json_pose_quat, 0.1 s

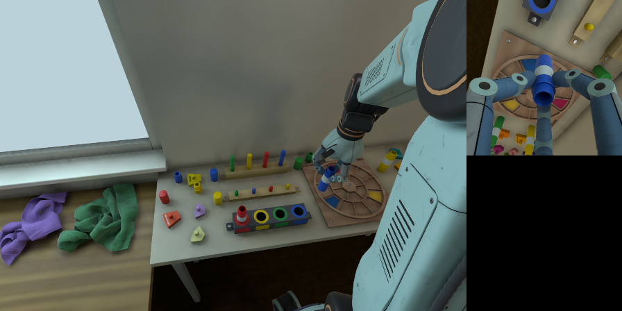R 265 -252 156, -1 0 -100, 92 -39 -1, 22, tips 0 -20 146, 16 9 146, -16 8 146. Base. Camera 44 173 661, 59 -32 -74, -47 -88 0
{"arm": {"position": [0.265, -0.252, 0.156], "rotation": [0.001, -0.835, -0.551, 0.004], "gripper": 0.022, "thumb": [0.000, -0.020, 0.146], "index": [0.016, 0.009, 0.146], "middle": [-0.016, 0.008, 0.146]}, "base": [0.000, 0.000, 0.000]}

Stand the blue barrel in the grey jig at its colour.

{"arm": {"position": [0.257, -0.202, 0.147], "rotation": [0.001, -0.825, -0.565, 0.002], "gripper": 0.007, "thumb": [0.000, -0.012, 0.143], "index": [0.007, 0.004, 0.141], "middle": [-0.006, 0.003, 0.141]}}
